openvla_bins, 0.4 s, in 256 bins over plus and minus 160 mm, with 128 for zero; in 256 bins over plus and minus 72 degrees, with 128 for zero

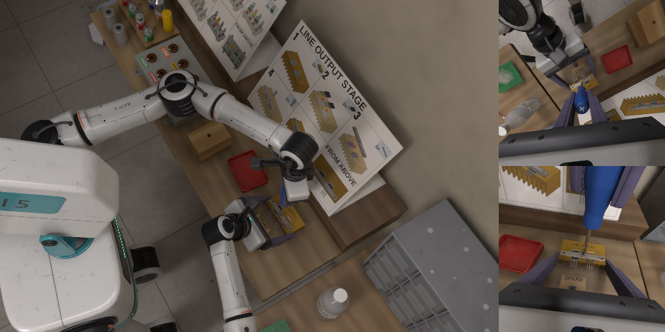R 75 143 1461, 57 -3 82, 51 79 -33, 112. L 92 74 1322, -4 41 91, -16 -90 40, 27. Base. Camera 1415, 4 -41 -91

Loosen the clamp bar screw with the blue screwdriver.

128 128 128 128 128 128 203 128 129 131 130 106 80 0 128 128 128
